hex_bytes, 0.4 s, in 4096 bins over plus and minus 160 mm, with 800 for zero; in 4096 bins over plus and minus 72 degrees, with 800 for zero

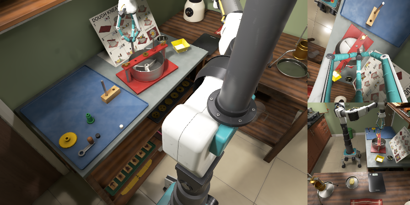R -135 580 872, -3 100 2, -74 -4 67, 15, tips 0 -13 198, 11 7 199, -13 8 199. Base. Camera 1677, -4 78 63, 100 5 0

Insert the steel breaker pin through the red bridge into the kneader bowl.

7CD7F68A2800800800DA5800800800800800800800800800800800800
